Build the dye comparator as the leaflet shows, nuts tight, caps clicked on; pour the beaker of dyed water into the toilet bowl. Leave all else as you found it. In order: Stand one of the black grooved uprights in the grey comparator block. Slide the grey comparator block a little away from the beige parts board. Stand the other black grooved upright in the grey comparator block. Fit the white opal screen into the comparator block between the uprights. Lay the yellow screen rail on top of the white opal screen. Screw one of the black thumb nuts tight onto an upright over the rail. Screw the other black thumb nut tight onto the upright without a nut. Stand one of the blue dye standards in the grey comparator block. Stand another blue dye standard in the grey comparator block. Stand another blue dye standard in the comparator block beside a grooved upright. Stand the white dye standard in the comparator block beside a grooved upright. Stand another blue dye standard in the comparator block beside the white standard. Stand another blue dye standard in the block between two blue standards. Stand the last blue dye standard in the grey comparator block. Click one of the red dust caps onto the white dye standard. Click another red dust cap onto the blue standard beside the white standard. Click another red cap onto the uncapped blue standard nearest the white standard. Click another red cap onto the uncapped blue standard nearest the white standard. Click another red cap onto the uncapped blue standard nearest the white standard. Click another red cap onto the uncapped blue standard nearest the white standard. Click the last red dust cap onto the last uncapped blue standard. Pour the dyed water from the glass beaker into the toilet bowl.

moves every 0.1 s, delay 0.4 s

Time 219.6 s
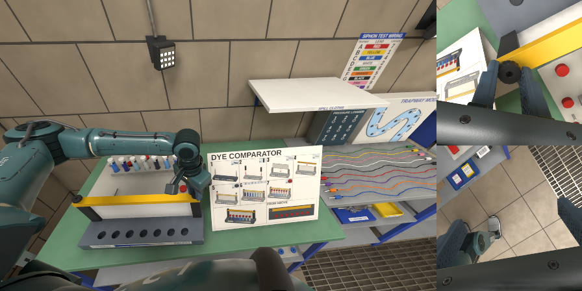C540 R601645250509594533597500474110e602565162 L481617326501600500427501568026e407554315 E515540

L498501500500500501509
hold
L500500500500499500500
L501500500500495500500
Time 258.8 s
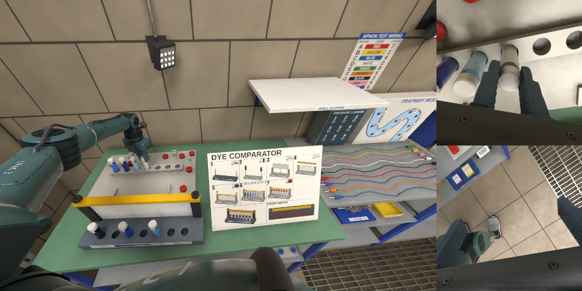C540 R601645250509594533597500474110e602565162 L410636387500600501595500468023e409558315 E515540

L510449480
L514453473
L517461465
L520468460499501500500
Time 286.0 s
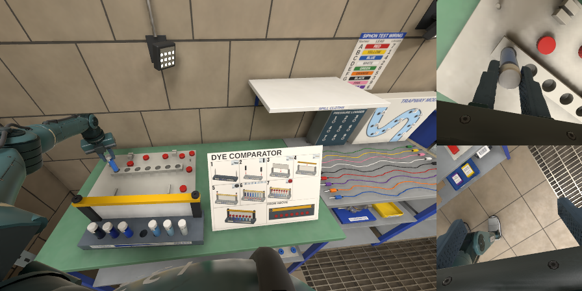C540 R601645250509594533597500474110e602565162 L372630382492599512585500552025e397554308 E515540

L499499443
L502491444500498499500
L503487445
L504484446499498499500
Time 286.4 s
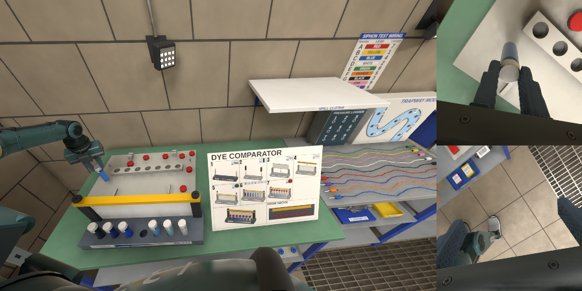C540 R601645250509594533597500474110e602565162 L369630364492599512584501554023e381546291 E515540

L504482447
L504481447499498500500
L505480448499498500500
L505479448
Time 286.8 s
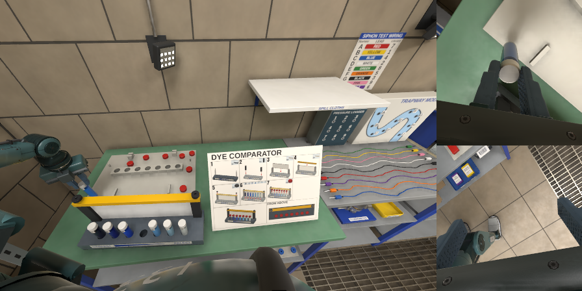C540 R601645250509594533597500474110e602565162 L370626341492599512583500556023e371542268 E515540

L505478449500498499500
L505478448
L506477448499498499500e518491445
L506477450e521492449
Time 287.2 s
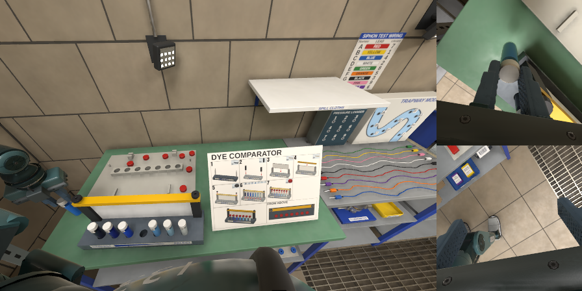C540 R601645250509594533597500474110e602565162 L372618319492599512581500558023e369540245 E515540

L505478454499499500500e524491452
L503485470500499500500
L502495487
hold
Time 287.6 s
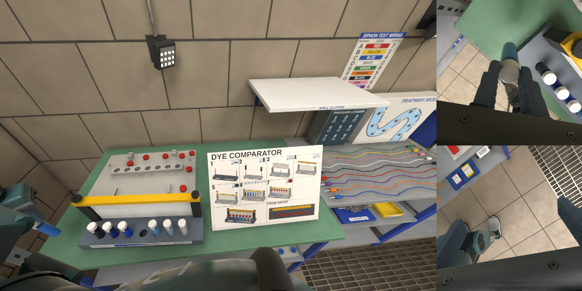C540 R601644250509594533597500474110e602564162 L374608297492599511580500560023e374534222 E515540

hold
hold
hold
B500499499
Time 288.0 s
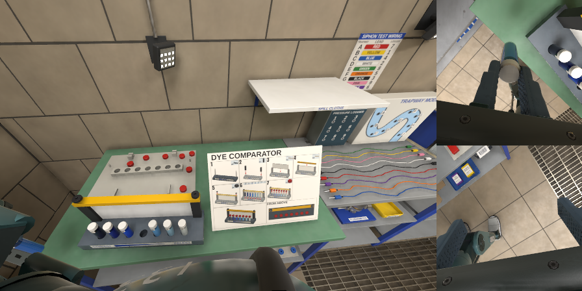C540 R601645250509594533597500474110e602565162 L376604287492599511579500561023e381533208 E515540

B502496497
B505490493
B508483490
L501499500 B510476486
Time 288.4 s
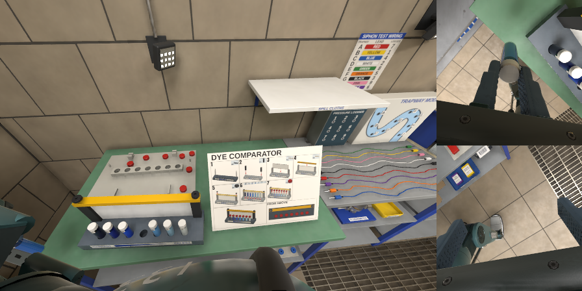C540 R601645250509594533597500474110e602565162 L376604287492599511579500561023e381533208 E515540

B513471483
B514467480
B515465479
B516464478
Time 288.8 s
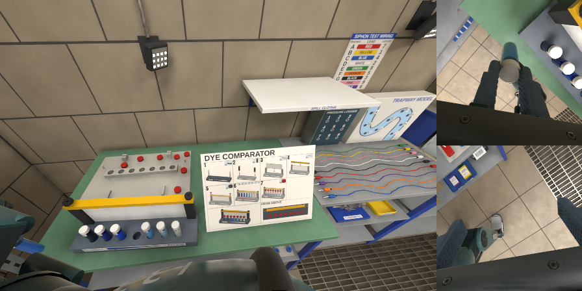C540 R601645250509594533597500474110e601565162 L376604287492599511579500561023e380533207 E515540

B516464478
B516464478
B514466479
B513470482
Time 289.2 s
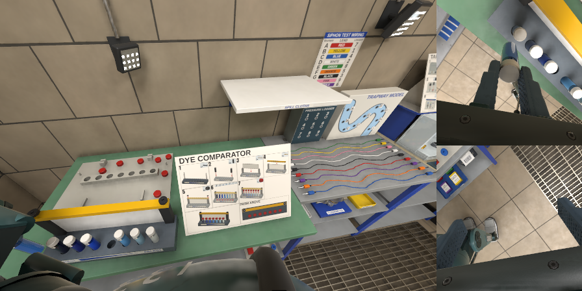C540 R601645250509594533597500474110e601565162 L375604287492599511579500561023e379533207 E515540

B511475485
B509481488
B506487491
B503493495
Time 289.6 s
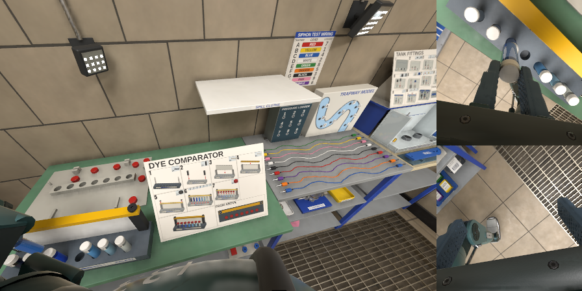C540 R601645250509594533597500474110e601565162 L375604287492599511579500561023e379533207 E515540

hold
hold
hold
hold
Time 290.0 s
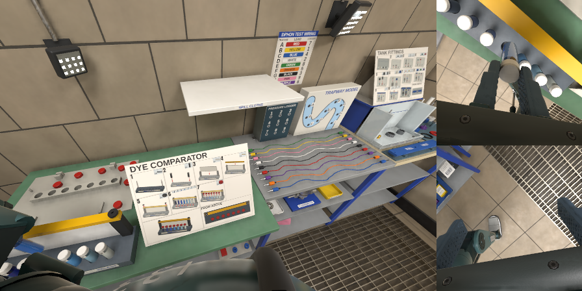C540 R601645250509594533597500474110e602565162 L375604287492599511579500561023e380533207 E515540

hold
L500512499
L499525498
L499535499
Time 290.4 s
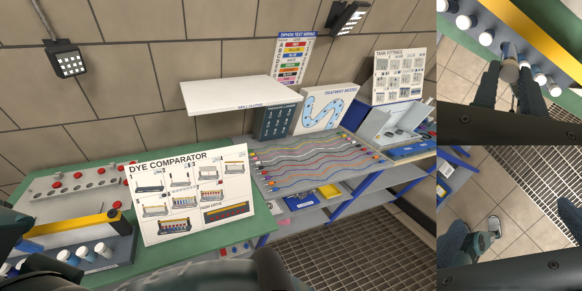C540 R601645250509594533597500474110e602565162 L376604287492599511579500561023e381533208 E515540

L500537500e494512508
L501535501
L501530502
L500518501
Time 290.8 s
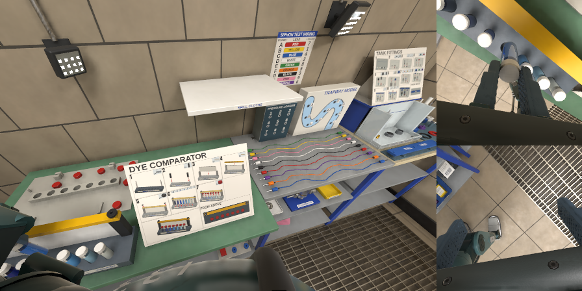C540 R601645250509594533597500474110e602565162 L375611286492599511579500561023e380533209 E515540

hold
hold
hold
L502499496496499499500
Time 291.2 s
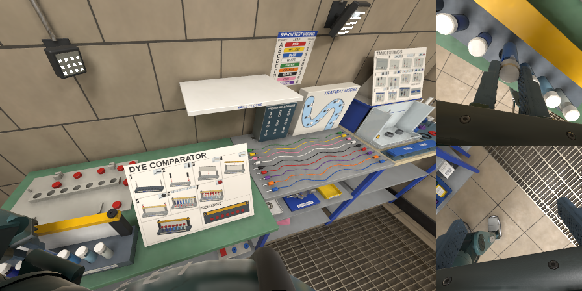C540 R601645250509594533597500474110e602565162 L375624287492599511579500561023e378537213 E515540

L504499492492499497500
L503502493493500497500
L502505497
L501507499
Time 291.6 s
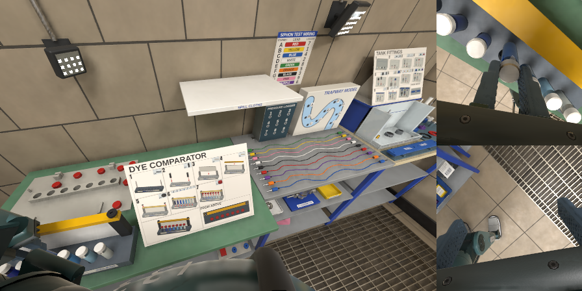C540 R601645250509594533597500474110e602565162 L375625287492599511579500561023e377538214 E515540

L500508500
L500510500
L500512500e498505504
L500512500e498506504
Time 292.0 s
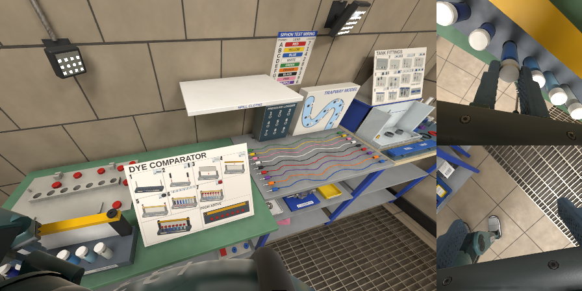C540 R601645250509594533597500474110e602565162 L377626285495600503579502561023e376537216 E515540

L500511500e498505505
L500507500e499503503
hold
hold
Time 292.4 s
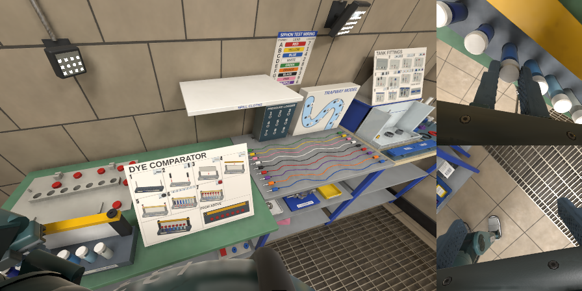C540 R601645250509594533597500474110e602565162 L377631285495600503579502561023e375538218 E515540

hold
L500500500500500500512
hold
hold
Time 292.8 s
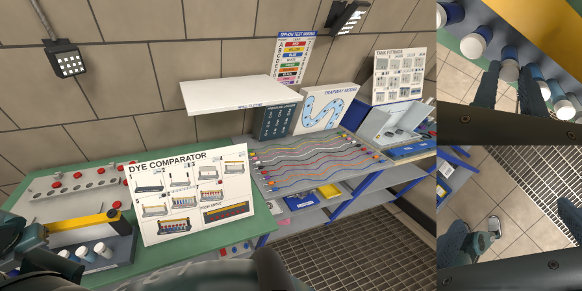C540 R601645250509594533597500474110e602565162 L376633285495600503579502561023e375539219 E515540

hold
L500498500
L500484500
L500467502
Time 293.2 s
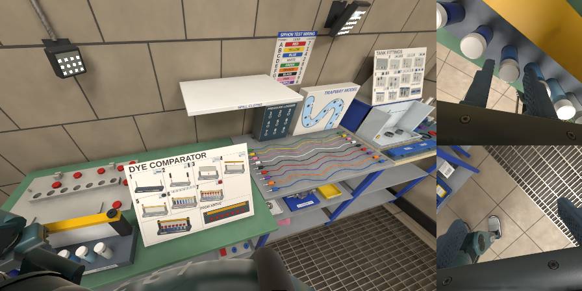C540 R601645250509594533597500474110e602565162 L376633285495600503579502561035e375539219 E515540

L502454509501501500500e505489490
L504450517501501501510e502493496
L506456530503502502500e496500510
L508465542503504503500e489504526
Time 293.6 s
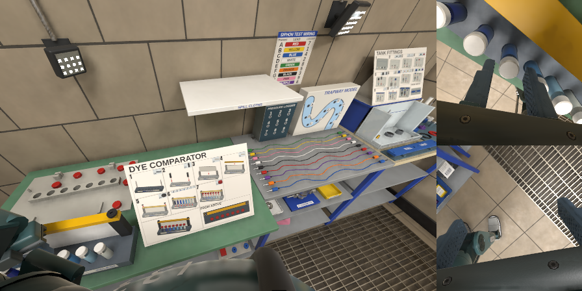C540 R601645250509594533597500474110e602565162 L377629285495600503579502561035e375538218 E515540

L511476552504504503500
L512486555505504503500
L512492557506505503500
L510495558506505504500
